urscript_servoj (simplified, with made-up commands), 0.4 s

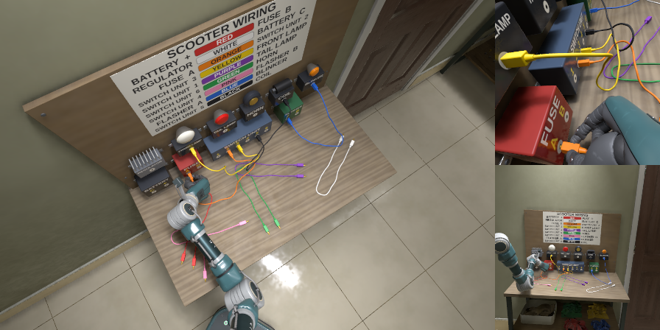R joints 7 23 22 90 -17 -74 126, 497 -565 54, 71 -26 -65, -54 -80 -27, 0, tips 14 36 123, 16 56 125, 7 45 63, -10 43 56, -22 42 51. Torso joints 739. Base. Camera 144 -379 1127, 17 -29 -94, -87 -49 0
servoj([0.1277, 0.3961, 0.3810, 1.5709, -0.2957, -1.2879, 2.1965])
rq_move(255)
set_thumb([0.014, 0.036, 0.123])
set_index([0.016, 0.056, 0.125])
set_middle([0.007, 0.045, 0.063])
set_ring([-0.010, 0.043, 0.056])
set_little([-0.022, 0.042, 0.051])
set_torso([0.739])
set_base([0.000, 0.000, 0.0000])

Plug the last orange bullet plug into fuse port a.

servoj([0.1563, 0.3963, 0.3710, 1.5442, -0.3092, -1.2912, 2.2045])
set_thumb([0.019, 0.058, 0.113])
set_index([0.021, 0.032, 0.113])
set_middle([0.006, 0.045, 0.063])
set_ring([-0.011, 0.044, 0.055])
set_base([0.000, 0.000, 0.0003])
